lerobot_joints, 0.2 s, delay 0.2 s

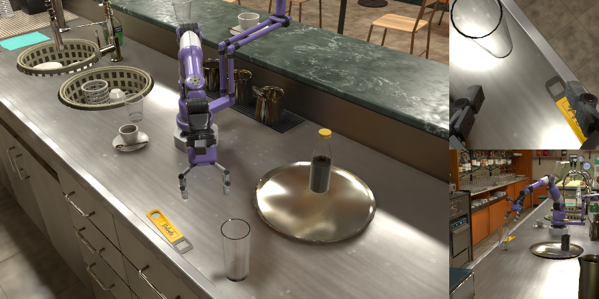R joints 35 24 91 0 31 0, 384 -273 158, 47 -33 -82, -58 -82 0, 82. Camera 998 -745 820, -62 54 -57, 67 74 -3
{"j1.pos": 35.3, "j2.pos": 23.6, "j3.pos": 90.8, "j4.pos": 0.2, "j5.pos": 30.7, "j6.pos": -0.2, "grip.pos": 100}

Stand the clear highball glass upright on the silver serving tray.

{"j1.pos": 32.7, "j2.pos": 28.9, "j3.pos": 83.7, "j4.pos": 2.0, "j5.pos": 32.5, "j6.pos": 1.0, "grip.pos": 100}
